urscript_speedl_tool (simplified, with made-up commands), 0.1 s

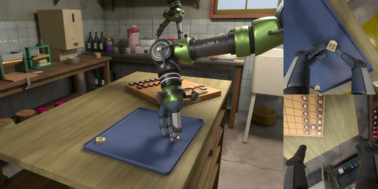R 147 99 1284, -21 96 16, -69 -26 67, 126, tips 0 -75 146, 12 74 147, -12 74 147. L 81 328 617, -2 100 0, 25 0 -97, 22, tips 0 21 145, 12 -19 146, -12 -18 146. Base. Camera 349, 0 31 95, 100 1 0

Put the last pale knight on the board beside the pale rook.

right: speedl(in_tool([0.000, 0.000, 0.000, 0.00, 0.00, 0.00]), a=5)
right: rq_move(0)
right: set_thumb([0.000, 0.000, 0.000])
right: set_index([0.000, 0.000, 0.000])
right: set_middle([0.000, 0.000, 0.000])
left: speedl(in_tool([0.000, 0.000, 0.005, 0.02, -0.03, -0.02]), a=5)
left: rq_move(217)
left: set_thumb([0.000, -0.004, -0.010])
left: set_index([0.000, 0.000, 0.000])
left: set_middle([0.000, 0.000, 0.000])
set_base([0.000, 0.000, 0.00])
